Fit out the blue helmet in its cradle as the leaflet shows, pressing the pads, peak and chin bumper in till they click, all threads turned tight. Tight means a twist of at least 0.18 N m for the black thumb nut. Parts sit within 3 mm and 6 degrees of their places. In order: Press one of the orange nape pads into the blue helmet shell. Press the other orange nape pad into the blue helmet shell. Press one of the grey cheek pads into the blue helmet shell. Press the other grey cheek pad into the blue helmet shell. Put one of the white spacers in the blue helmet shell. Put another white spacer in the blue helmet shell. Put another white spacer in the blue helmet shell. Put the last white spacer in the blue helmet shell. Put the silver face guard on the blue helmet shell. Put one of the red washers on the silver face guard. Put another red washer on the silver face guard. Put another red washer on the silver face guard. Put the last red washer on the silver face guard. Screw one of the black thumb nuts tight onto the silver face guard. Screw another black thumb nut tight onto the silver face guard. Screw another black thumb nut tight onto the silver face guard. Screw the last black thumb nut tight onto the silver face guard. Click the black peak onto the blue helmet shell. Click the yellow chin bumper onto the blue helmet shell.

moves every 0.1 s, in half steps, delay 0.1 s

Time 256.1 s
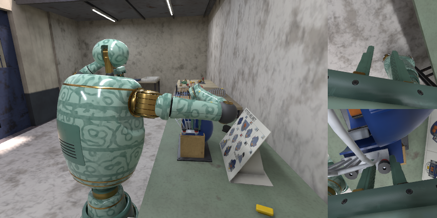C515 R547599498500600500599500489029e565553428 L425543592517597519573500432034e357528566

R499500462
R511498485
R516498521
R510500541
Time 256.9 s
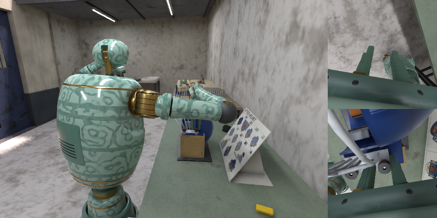C515 R547599498500600500599500489029e565553428 L425543592517597519573500432034e357528566

R498500460
R511498483
R514498519
R508500543
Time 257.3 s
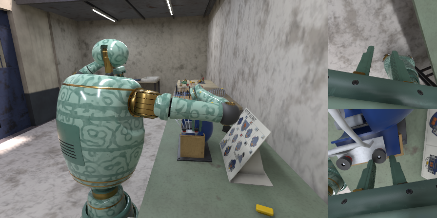C515 R548599493499600499599501489028e565553424 L425542592517597519573500432034e357528566

R497500538
R488500519
hold
hold
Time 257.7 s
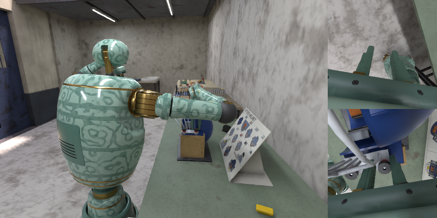C515 R547599498500600499599500489029e565553429 L425543592517597519573500432034e357528566

R494500499
hold
R493500495
R492500475
R490498455
R498498460
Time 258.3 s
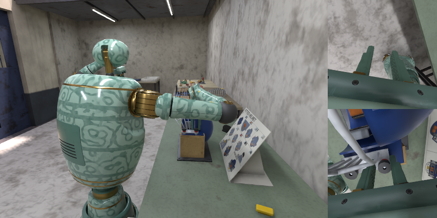C515 R547599497500600500599500489029e565553427 L425543592517597519573500432034e357528566

R511498485
R516500519
R510502541
R500500540
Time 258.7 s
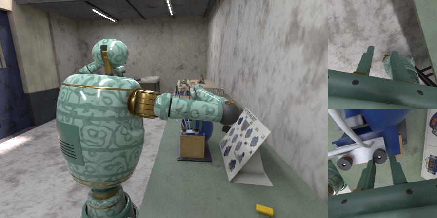C515 R547599493499600499599501489029e565553423 L425542592517597519573500432034e357528566

R489500517
R484500481
R488500457
R498500460
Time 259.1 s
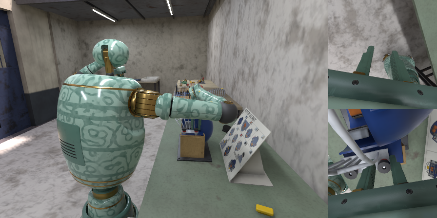C515 R547599497500600500599500489029e565553427 L425543592517597519573500432034e357528566

R508500481
R514498519
R510500543
R500500540
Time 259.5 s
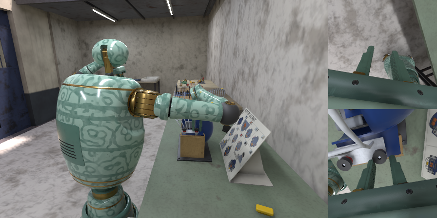C515 R547599493499600499599501489028e565553424 L425542591517597519573500432034e357528566

R489500517
R486500479e499508484
R488498457
R498498460
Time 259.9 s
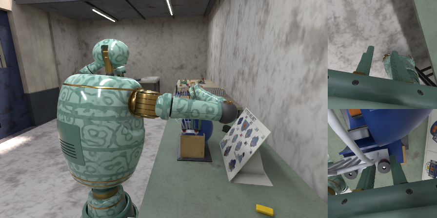C515 R547599497500600500599500489029e565553427 L425543592517597519573500432034e357528566

R509500483
R514500519
R510500541
R499500538
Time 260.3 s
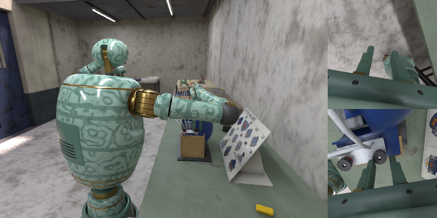C515 R547599493499600499599501489028e565553424 L425542592517597519573500432034e357528565

R489500517
R484500481
R488498457
R498498458
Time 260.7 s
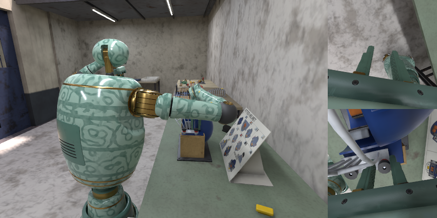C515 R547599496500600500599500489029e565553425 L425543592517597519573500432034e357528566

R509500483
R514500519
R510500541
R499500536
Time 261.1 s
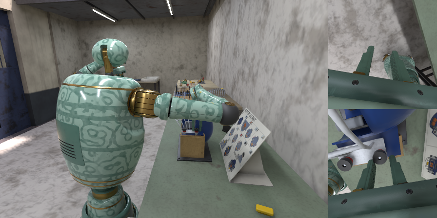C515 R547599493499600499599501489028e565553424 L425542592517597519573500432034e357528565

R487500515
R484500481
R488498461
R496498472
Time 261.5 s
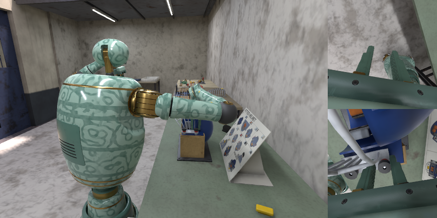C515 R547599497500600500599500489029e565553427 L425543592517597519573500432034e357528565

R502500502498496502500
R505500514498470502500
R503500508500448500500
R502498500502460500500
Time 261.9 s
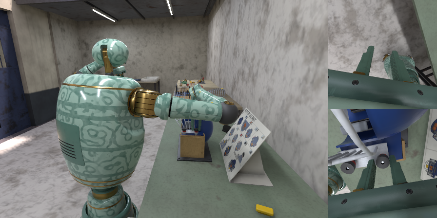C515 R547599495499600499600501497028e565553426 L425543592517597519573500432034e357528565

R500500498500484500500
R500500500
R500500500500500500473
hold
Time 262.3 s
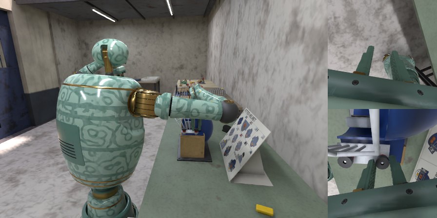C515 R547599495499600499599501516028e565552426 L425543592517597519573500432034e357528565

hold
hold
R500500500500504500500
R500500500500522500500
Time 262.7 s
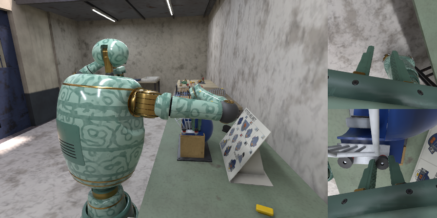C515 R547599495499600499599501515024e565552426 L425543592517597519573500432034e357528565

R500500498500542500500
R500500500500552500500
R500500500500554500500
R500500500500550500500
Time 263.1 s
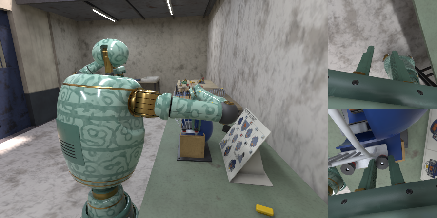C515 R547599495499600500598501482023e565553426 L425543592517597519573500432034e357528565

R500500500500544500500
R500500500500530500500
hold
hold
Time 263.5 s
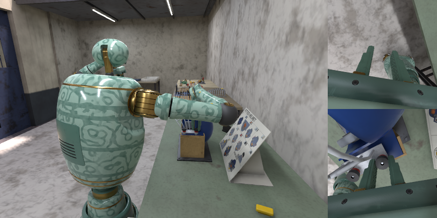C515 R547599495499600500593500463023e565554426 L425543592517597519573500432034e357528565

R500500500500502500510
hold
hold
hold
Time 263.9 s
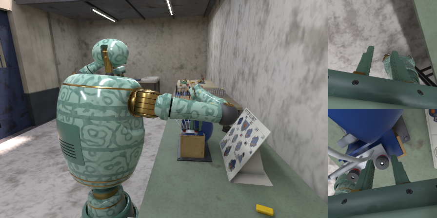C515 R547599495499600500593500463033e565555426 L425543592517597519573500432034e357528565

R500496498
R500480498
R504462498500496500500
R523446484500484500500
R547444466500474500500
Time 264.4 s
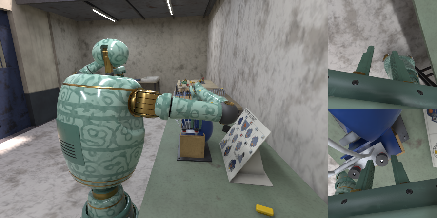C515 R547595495499600500593500463033e565552426 L425543592517597519573500432034e357528565

R572462451500474500500
R585488444500478500497
R593508439500482500500
R593516441500484498500
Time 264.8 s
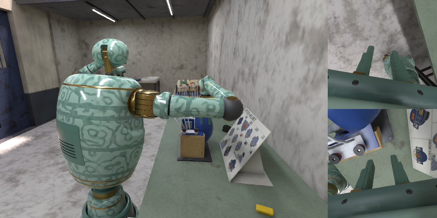C515 R561587486499600500598501480030e565546415 L425543592517597519573500432034e357528565

R593518441500482498500
R589516442500480498500
R587516444500478500500
R580512449500478498500
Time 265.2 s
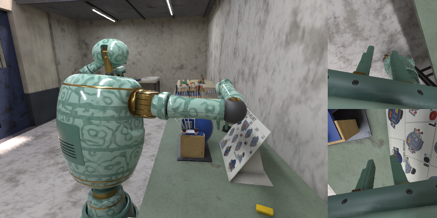C515 R580591474499600500600501493030e563545404 L425543592517597519573500432034e357528565

R563508460500482498500
R540502474500488498500
R519500488
R506500495500498500500
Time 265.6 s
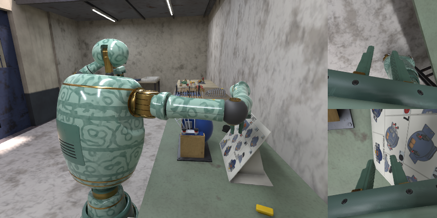C515 R594593465500600500600500506030e562544400 L425543592517597519573500432034e357528565

hold
hold
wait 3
R500498502
hold
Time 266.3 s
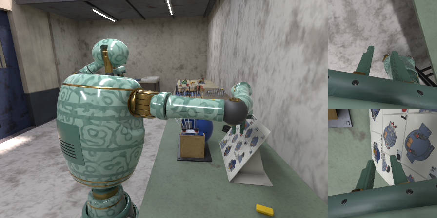C515 R594593465499600500600501507030e562544400 L425543592517597519573500432034e357528565

hold
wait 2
B502501501
B504502502
B507503503
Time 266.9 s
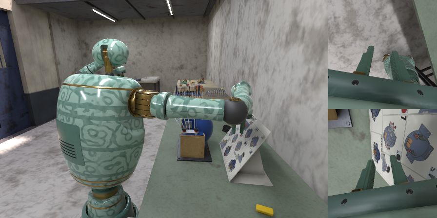C515 R594593466499600500600500507030e563544402 L425542592517597519573500432034e357528566

B509503504
B511504505
B513505506
B515507507
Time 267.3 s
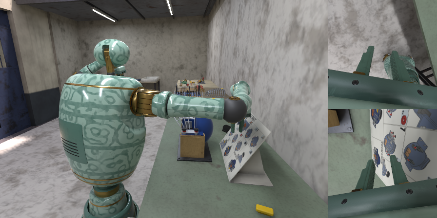C515 R595593471499600500600501508030e564544406 L424542595517597519574500433034e357528568

B517507508
B519508509
B521508510
B522509510
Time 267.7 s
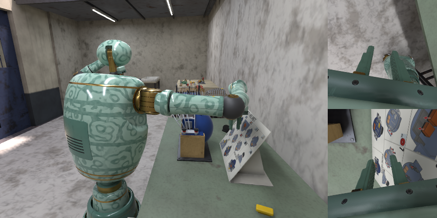C515 R596593484499600500599501510030e567544420 L422542604516597519576500435034e355528576

B524510511
B525511512
B526511512
B527511513
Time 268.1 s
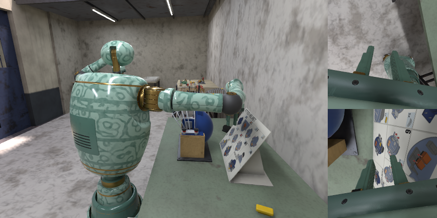C515 R597593498499600500599501513030e570544431 L420542613516597520578500437034e354528582

B528512513
B529512513
B529512513
B529512514
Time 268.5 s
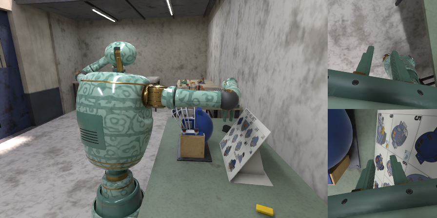C515 R598593519499600500598500517030e574544453 L416543626515597520580500440034e351528594

B530512514
B530512514
B529513514
B529513514
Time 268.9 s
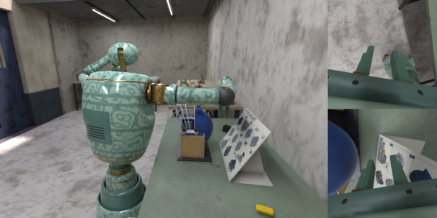C515 R598593537499600500598501521030e576544468 L412543637514597521582500443034e349528601

R498498498 B528512513
B528511513
B527511513
B526511512
